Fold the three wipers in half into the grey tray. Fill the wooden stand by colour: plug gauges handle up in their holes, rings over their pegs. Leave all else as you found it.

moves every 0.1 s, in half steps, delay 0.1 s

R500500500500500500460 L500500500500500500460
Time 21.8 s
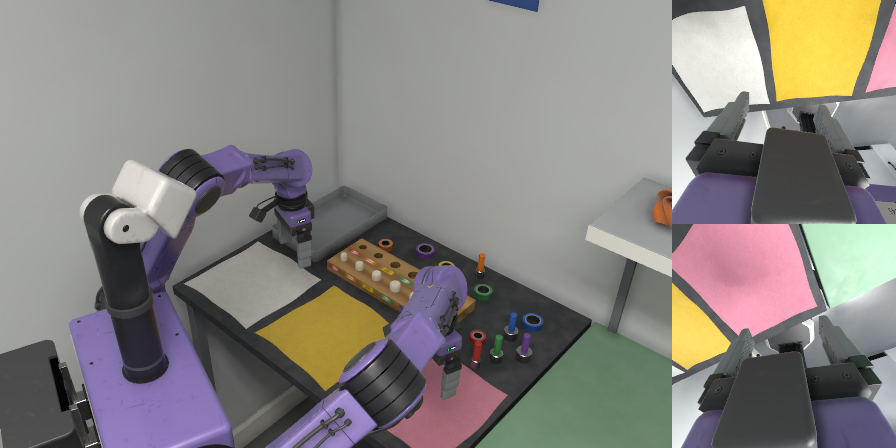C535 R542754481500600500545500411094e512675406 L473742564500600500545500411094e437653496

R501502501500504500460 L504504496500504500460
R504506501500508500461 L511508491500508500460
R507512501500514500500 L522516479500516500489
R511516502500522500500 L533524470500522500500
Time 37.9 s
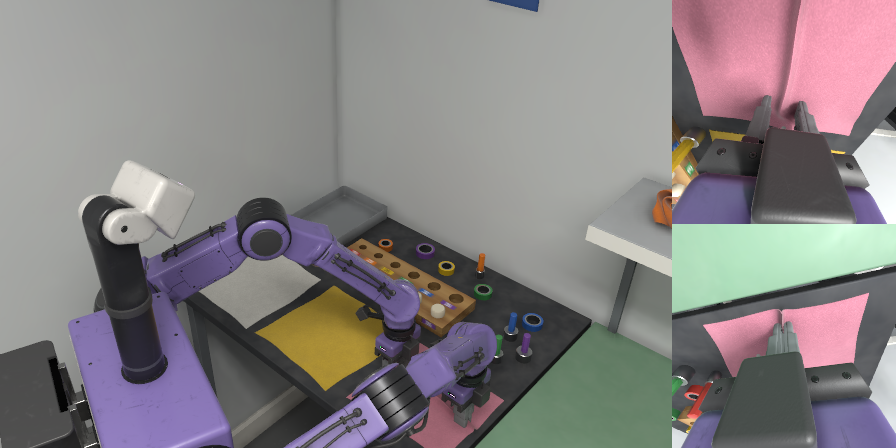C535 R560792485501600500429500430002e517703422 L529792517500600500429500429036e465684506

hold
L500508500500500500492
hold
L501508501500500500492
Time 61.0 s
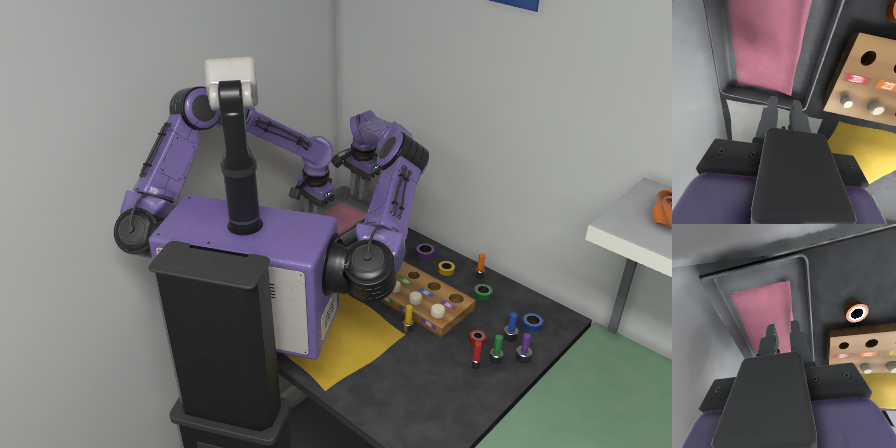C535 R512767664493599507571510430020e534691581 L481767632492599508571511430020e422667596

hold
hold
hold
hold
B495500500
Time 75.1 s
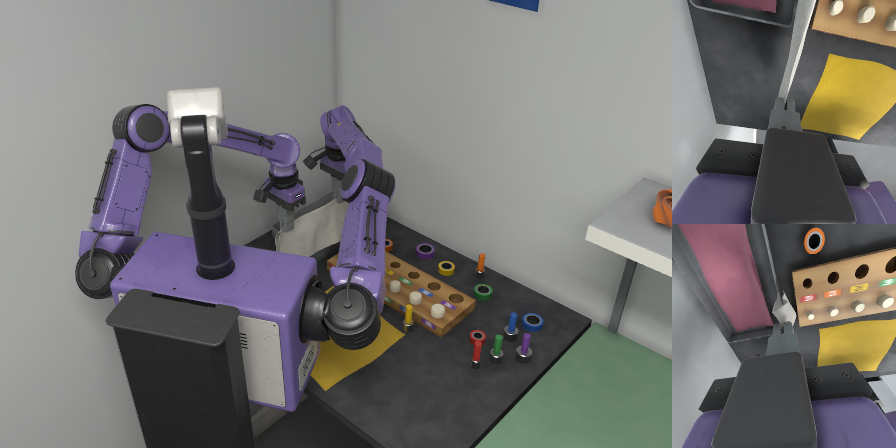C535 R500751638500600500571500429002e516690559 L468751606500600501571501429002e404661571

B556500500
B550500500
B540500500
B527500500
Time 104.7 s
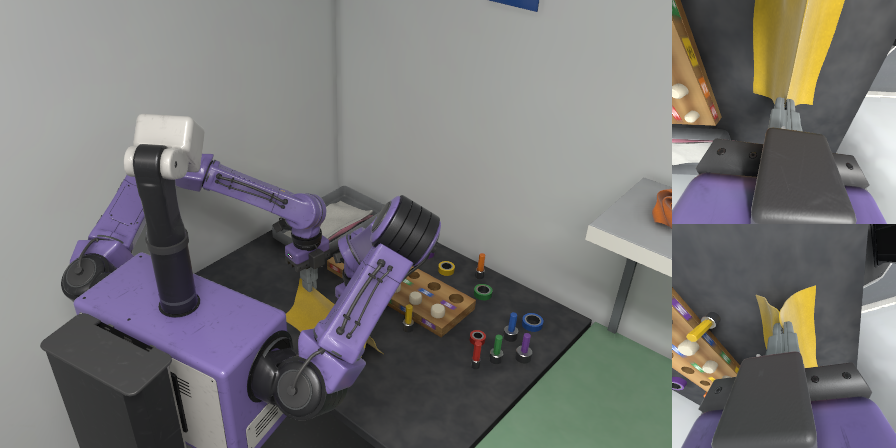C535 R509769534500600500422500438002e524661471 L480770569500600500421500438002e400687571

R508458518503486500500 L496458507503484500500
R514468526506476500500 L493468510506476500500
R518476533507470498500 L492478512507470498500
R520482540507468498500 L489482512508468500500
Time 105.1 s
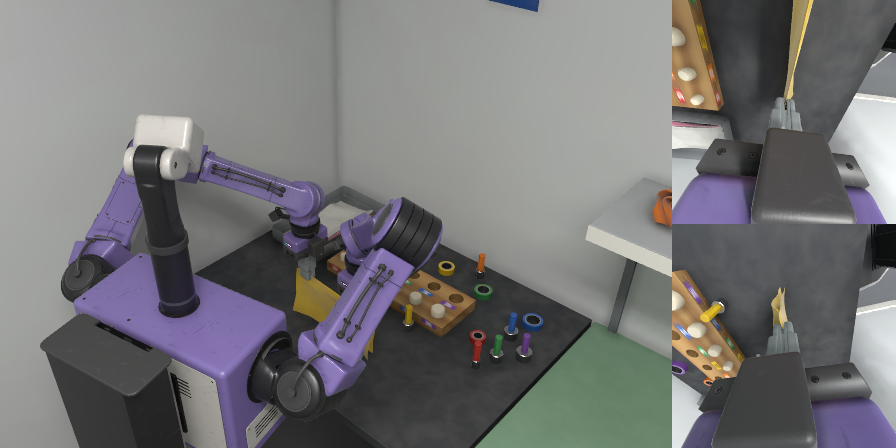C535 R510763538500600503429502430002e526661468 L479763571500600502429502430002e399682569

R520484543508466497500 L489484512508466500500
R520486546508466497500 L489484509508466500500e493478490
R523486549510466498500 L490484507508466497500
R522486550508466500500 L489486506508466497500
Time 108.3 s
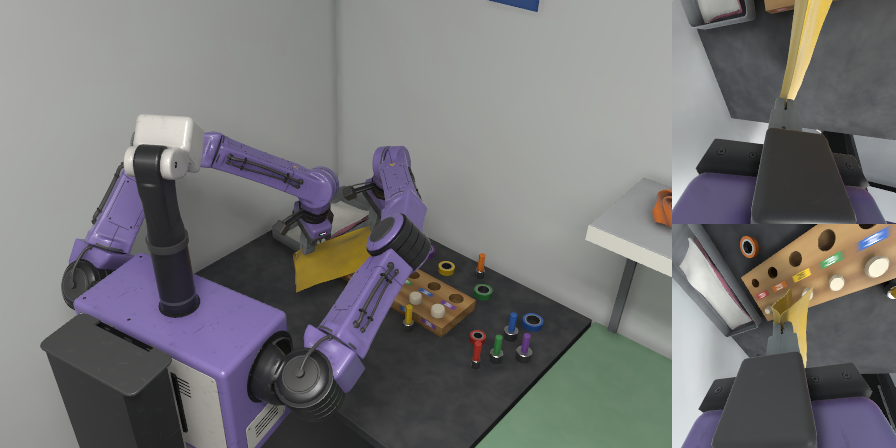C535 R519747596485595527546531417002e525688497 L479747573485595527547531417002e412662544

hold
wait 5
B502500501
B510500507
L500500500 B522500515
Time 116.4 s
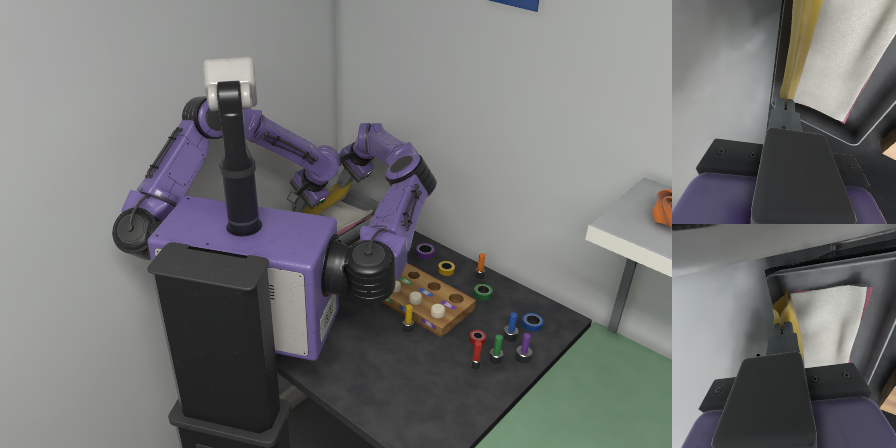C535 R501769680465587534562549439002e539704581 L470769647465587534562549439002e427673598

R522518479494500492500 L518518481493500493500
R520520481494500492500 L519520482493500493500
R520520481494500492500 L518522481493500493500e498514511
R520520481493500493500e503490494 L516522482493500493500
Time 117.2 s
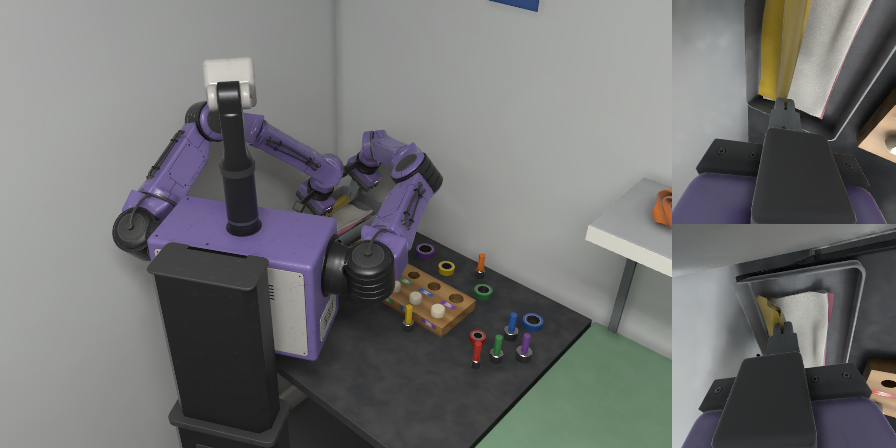C535 R508776674472592528566540436002e542703580 L476776641471592528565540435002e428677600

R516524485 L516524482496500496500
R516524485496500496500 L515526484496500496500
R516526485497500494500 L516524485497500494500
R515526484497500494500 L515526484494498495500
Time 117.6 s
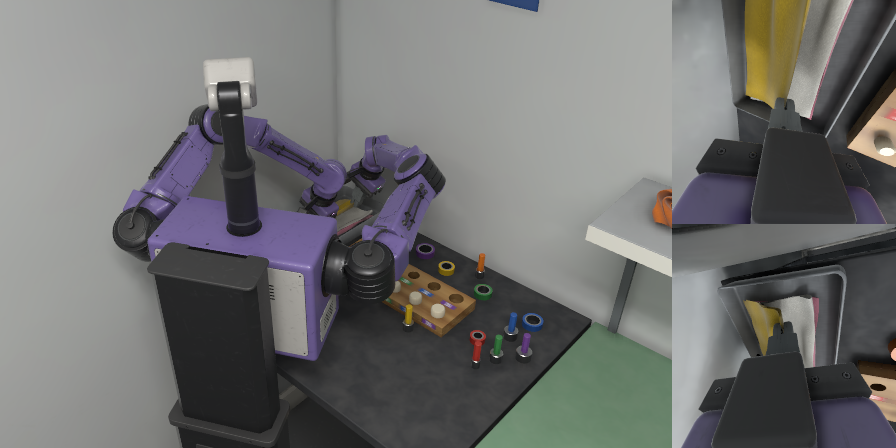C535 R511780671474593526567537435002e543704579 L479780639474593526566537434002e430679601

R515526484494500495500 L514526485
R514524485494500495500 L514524485494500495500
R514520488 L512522487
R511516491496500496500 L509516490497500494500
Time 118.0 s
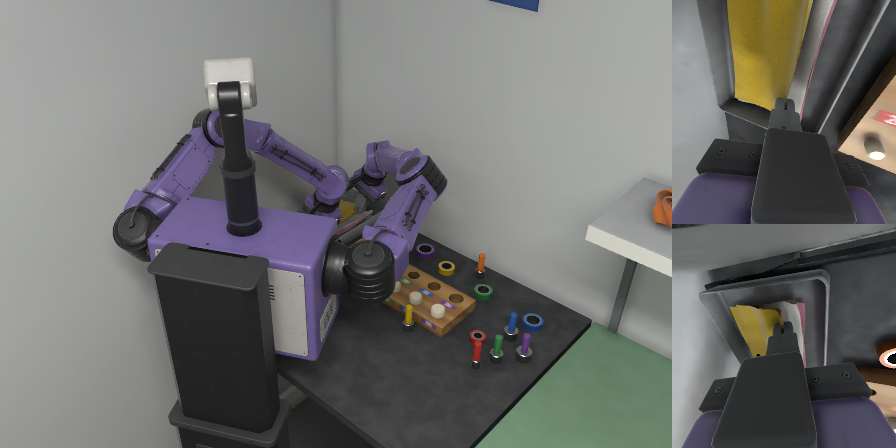C535 R513785669477594523568533434002e544704579 L481784636476594523567533434002e431682601

R507512493 L507512493497500497500
R504508496 L504506496
hold
hold
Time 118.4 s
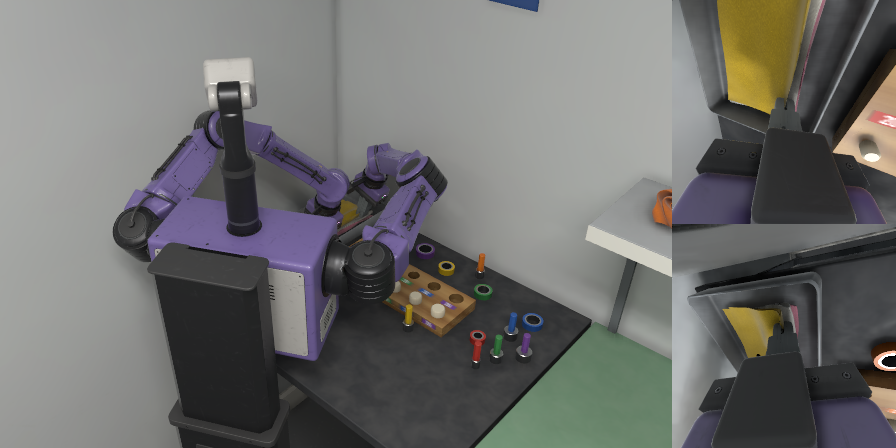C535 R514786668478595522568531434002e544705579 L482786635477595522567532433002e431683602

hold
R500500500501500499518 L499500499500500500518
hold
hold
hold
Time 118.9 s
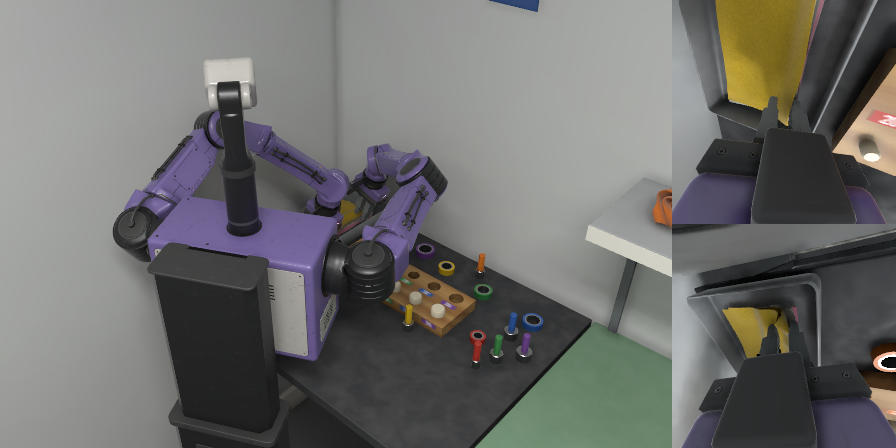C535 R514786668478595522568531434020e544705579 L482786635477595522567532433020e431683602

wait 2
R500492497 L501494499499500499500
R501484496497500500500 L503486497
R504474493496500499500 L505476494498500496500
R505466491 L507468493498500496500
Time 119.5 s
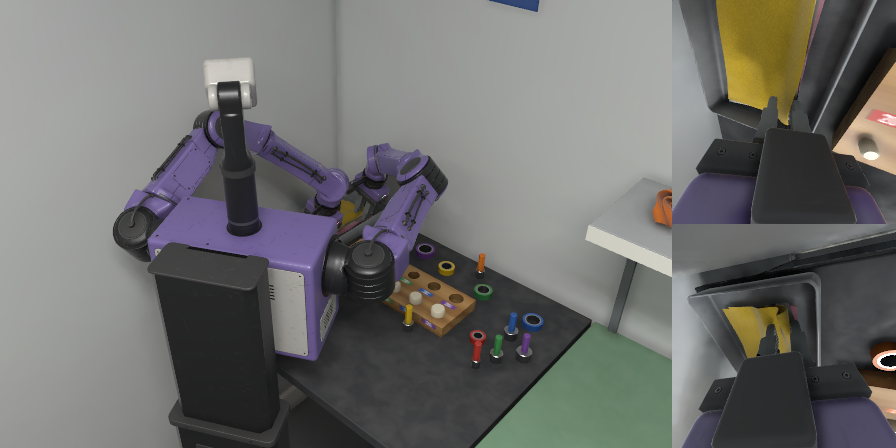C535 R514785668478595522568531434020e545703579 L482785635478595521568531433020e431681602

R505458488496500496500 L507460490497500494500e479480499
R505452486494502495500 L505454486494500495500
R502448483494502495500 L502450483494500495500
R499448480494500495500 L499448480494500495500
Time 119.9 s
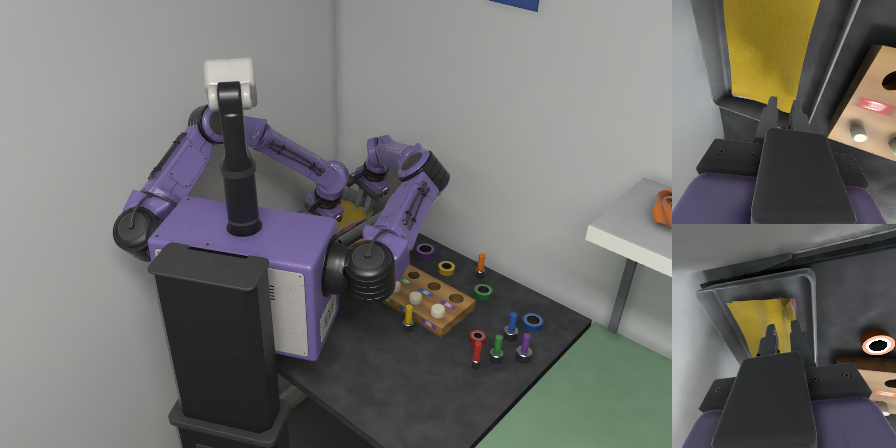C535 R515778666480596519568527432020e545698577 L483778633481596519569527433020e427678601

R496448478494500495500 L498448479496500496500
R496448478e497458489 L496448478496500496500
R495452479496500496500 L495454479496500496500
R495458482496500496500 L495458482496500496500
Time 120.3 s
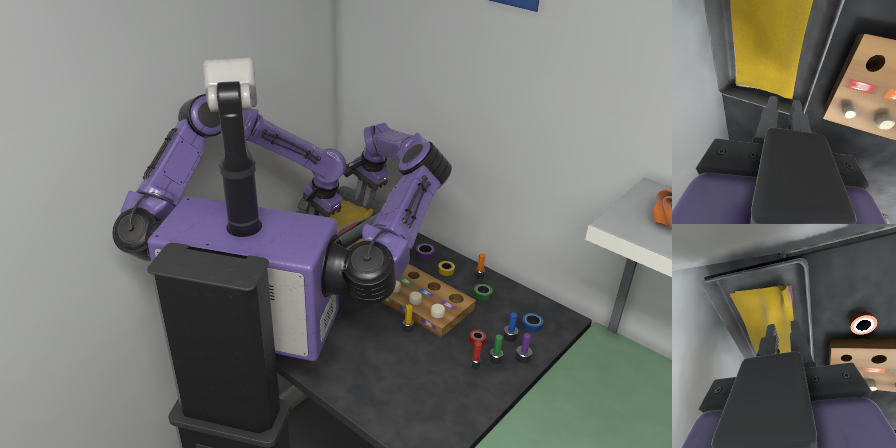C535 R515769662483597517569524432020e545691575 L483769630484597517569524432020e422672599

R495466485496500496500 L495468485
R497476489 L497476489496498499500
R500486494 L498486493
R500494497
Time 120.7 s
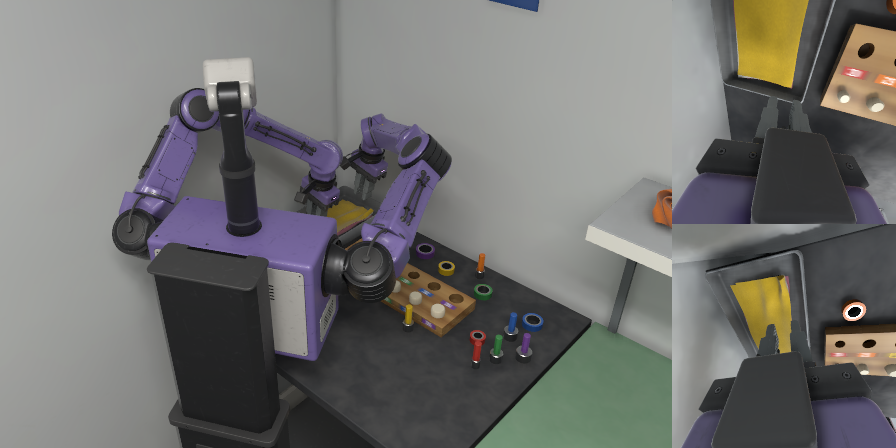C535 R514764660485598515569521431020e545688574 L482764627485598515570521432020e420669598

L500498500500500500500
hold
hold
B499500500
B490500500
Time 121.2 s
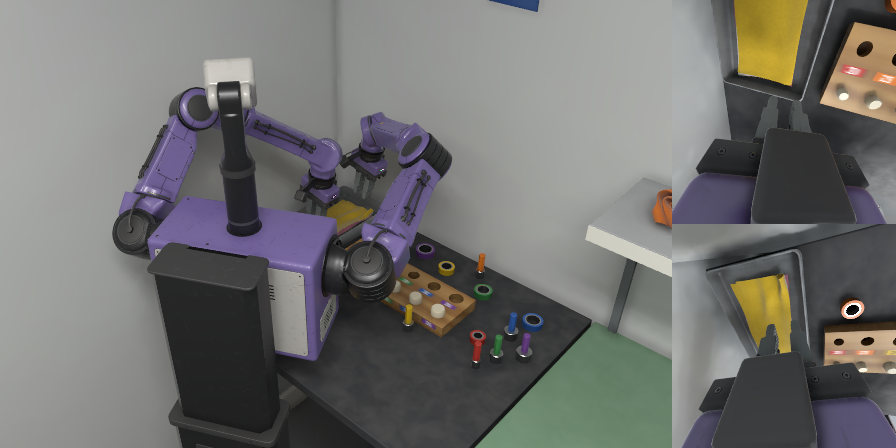C535 R514763660485598515569521431020e545688573 L482763627485598514570521432020e420669598

B475500500
B461500500
B454500500
B457500500
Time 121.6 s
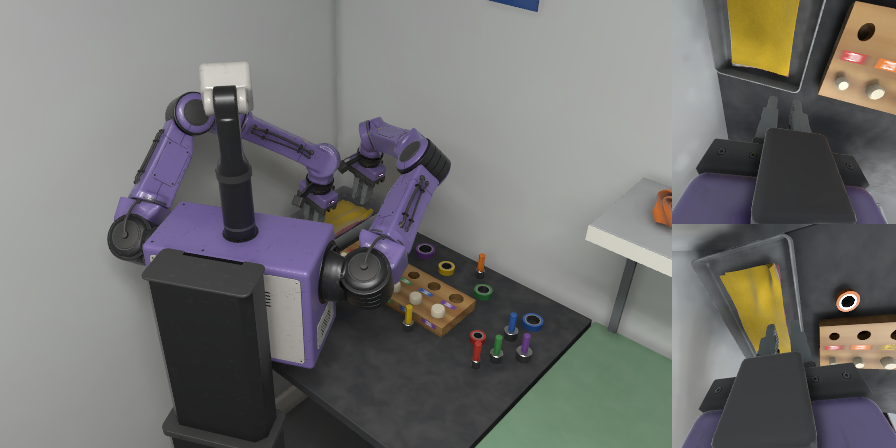C535 R511764649485598514569521431020e541688560 L479764616485598514570521432020e416669584

B469500500
B485500501
hold
hold
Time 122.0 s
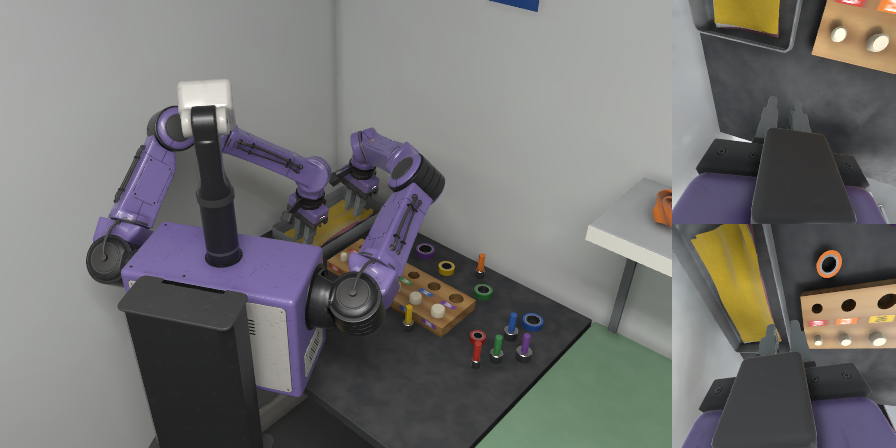C535 R507763637485598515569521431020e538688552 L476763604485598515570521432020e413669576

hold
hold
hold
R500492500e500490500 L500492500e500490500
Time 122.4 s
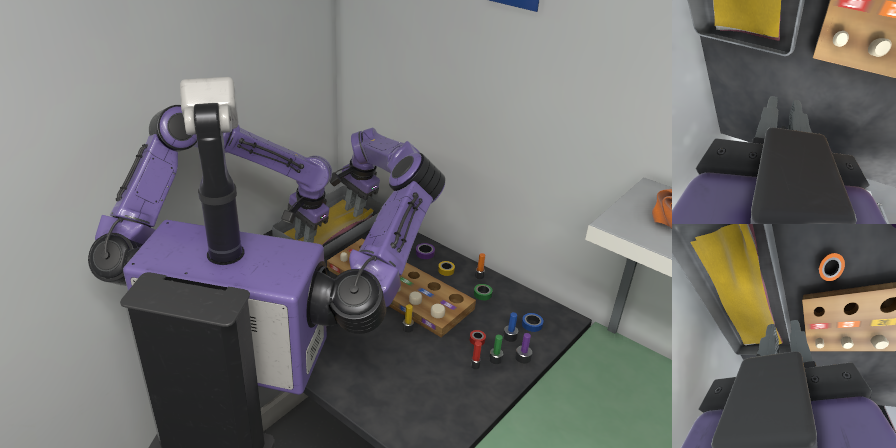C535 R508763638485598515569521431020e538688552 L476763605485598515570521432020e413669576

R500478503e500476500 L500478503e500476500
R501456501e500458500 L499456501e499458499
R500438497e500448497 L499440499e497446497
R500434497e500444497 L500434497e497444497
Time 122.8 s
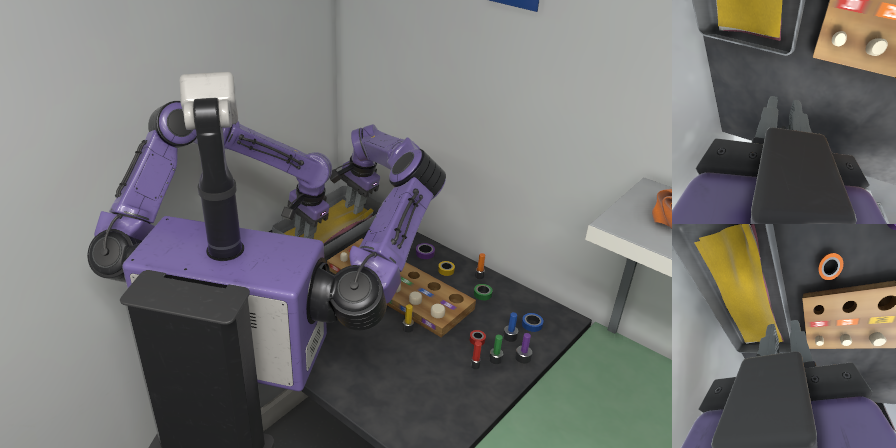C535 R508759638485598514569521431020e538682552 L476759606485598514570521432020e413663576

R500442500e500446500 L501442499e499446499
R499448501e500448500 L500448500e500448500
R499450501e499448501 L500450500e501448501
R500454500e500450500 L500454500e503450503
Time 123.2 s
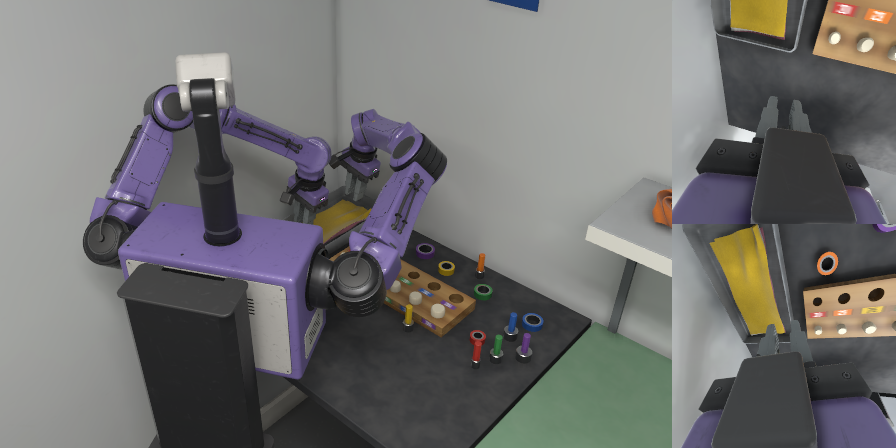C535 R508749638485598515569521431020e538673551 L476749605485598515570521432020e413654576

R500466500e500458503 L500466500e504458504
hold
R500494500
hold
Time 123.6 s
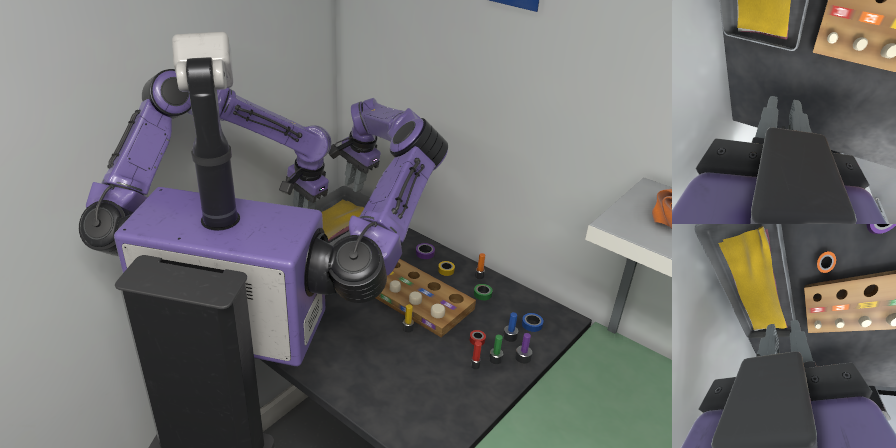C535 R508743638485598515569521431020e538668552 L476744605485598514570521432020e414649576

L500498500
hold
hold
hold
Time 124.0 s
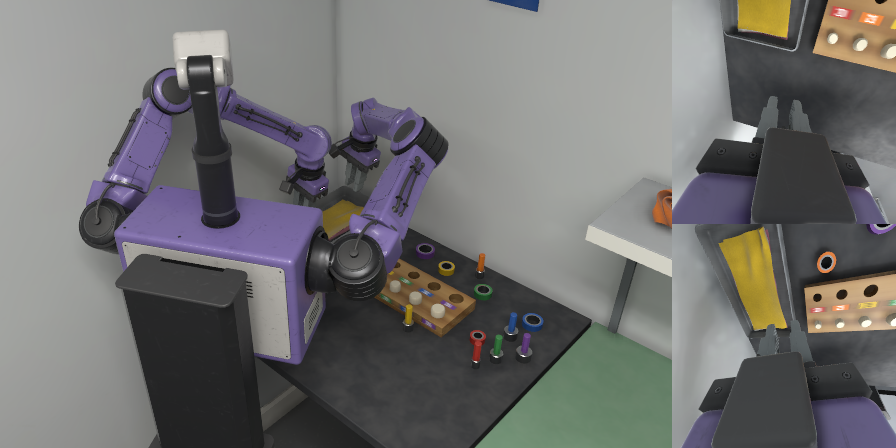C535 R508743638485598515569521431020e538668552 L476744605485598514570521432020e414649576

Le512488481
Le527478459
Le539472443
Le543474439
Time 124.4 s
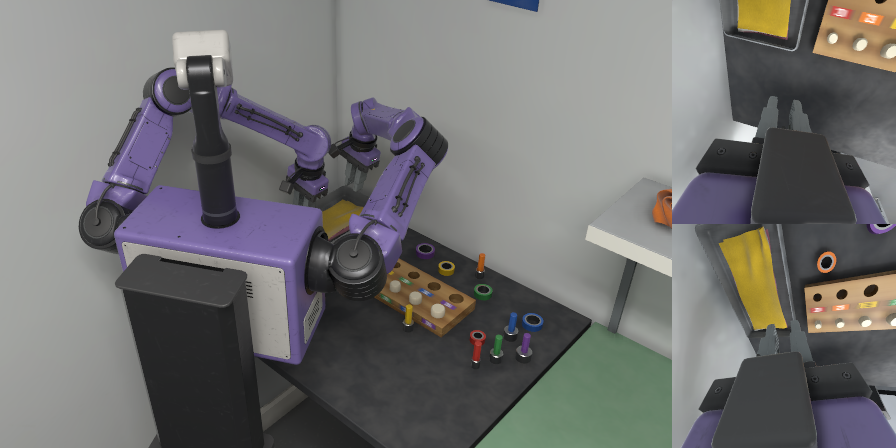C535 R508743638485598514569521431020e538668552 L476744605485598514570521432020e417646571

hold
hold
hold
hold
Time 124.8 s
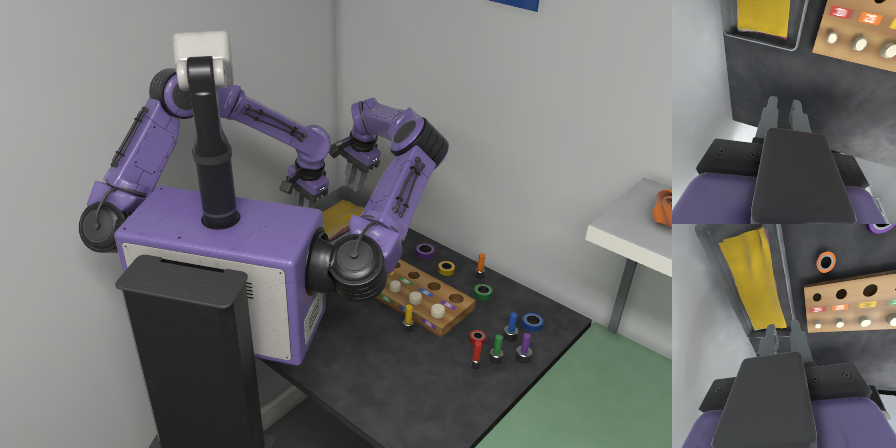C535 R508743638485598515569521431020e538668552 L476743605485598515570521432020e421644566

hold
hold
R503500497500500500520 L499500499
R505502488499504499500 L496500499
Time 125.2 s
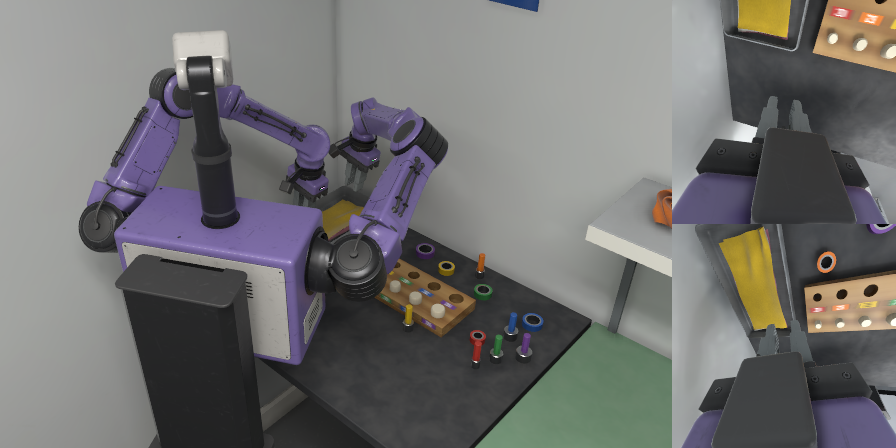C535 R508743638485598515569521431021e538668552 L476744605485598515570521432020e421644566

R513506477499510499500 L493502496
R525508458496518499500 L487502493499500499500
R536512441494526497500 L483504489497500497500
R544516423491532498500 L480504487
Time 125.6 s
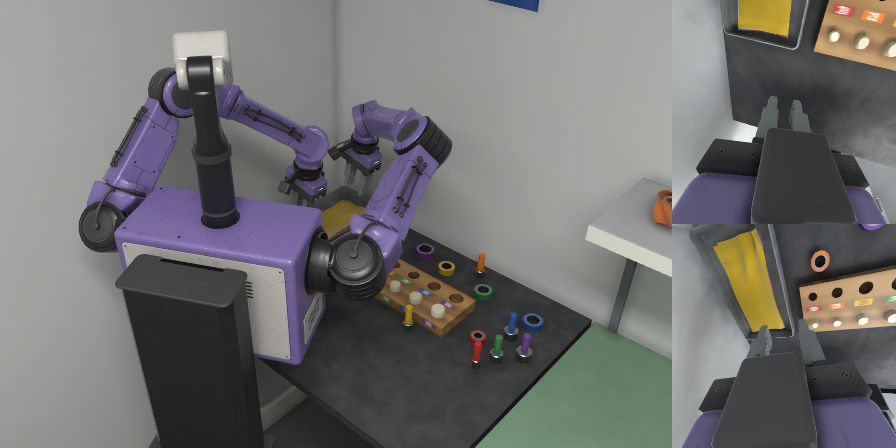C535 R511744633487598514565519426040e542665548 L474744605485598514570520432020e419643566

R550518413491538498500 L477506484497500497500
R554518406490540496500 L474508484496500496500
R557520403490540496500e539466438 L474508484
R556520402490540496500e534468439 L474508484496500496500
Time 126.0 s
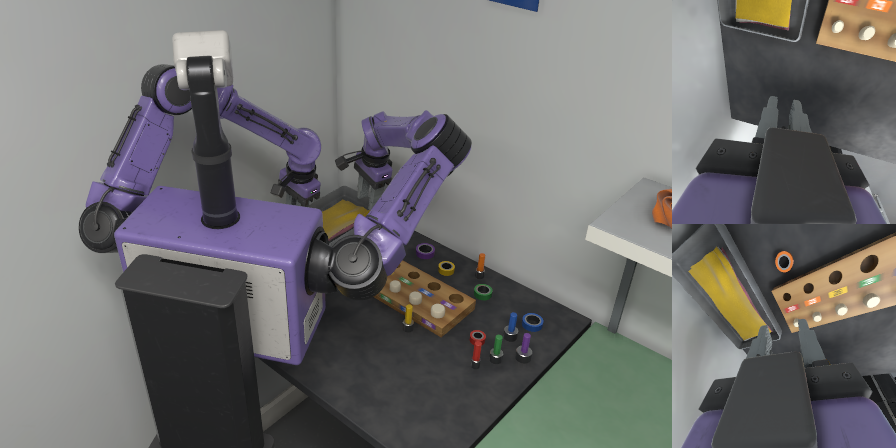C535 R519747619491599512548515413040e550660538 L471745602487598512570517431020e416641566

R556520402489542498500e532472439 L472508483
R556520402489542498500 L471508484496500496500
R557520403487542496500 L471508484
R557522403488540495500 L474508484496500496500
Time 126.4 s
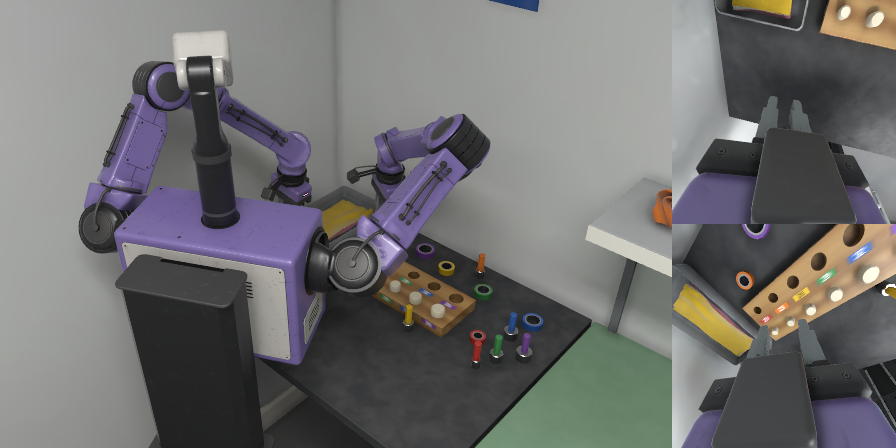C535 R529751603495600508526509404040e556655527 L466747600490599510571515431020e412640566

R554522403488540495500 L474508484
R556522402490542496500 L474508484496500496500
R556520402490542496500e520488437 L473506486
R557522403491542498500e519488433 L473508486496500496500
